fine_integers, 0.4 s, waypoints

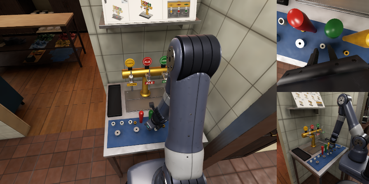R 373 19 51, 24 14 -96, 50 -87 0, 33. Base. Head -8 47. Camera 19 143 756, 67 -9 -74, -13 -99 0
37313,1900,5148,-29374,-7795,-4107,3261,0,0,0,-1325,8273

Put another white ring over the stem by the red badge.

37865,2408,2391,-29374,-7800,-4099,3261,0,4,1,-1323,8273
